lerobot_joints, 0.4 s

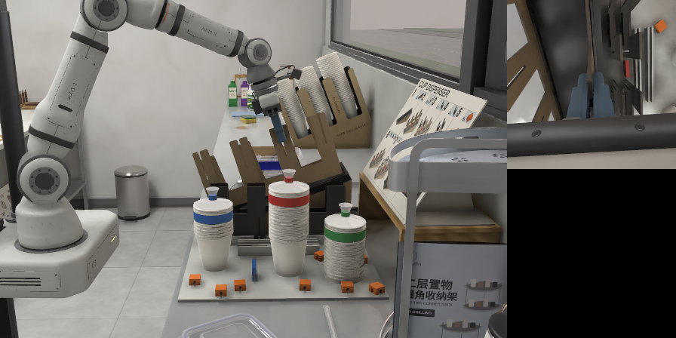R joints -23 19 94 -8 51 24, 606 202 270, 30 1 -95, 4 -100 0, 4. Torso joints 556. Camera 602 -1214 573, -5 96 -26, 100 5 -1
{"j1.pos": -22.6, "j2.pos": 18.6, "j3.pos": 94.5, "j4.pos": -7.9, "j5.pos": 50.6, "j6.pos": 24.3, "grip.pos": 3, "t1.pos": 556.2}

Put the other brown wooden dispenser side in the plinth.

{"j1.pos": -22.4, "j2.pos": 19.3, "j3.pos": 94.7, "j4.pos": -7.8, "j5.pos": 49.8, "j6.pos": 24.1, "grip.pos": 0, "t1.pos": 556.2}
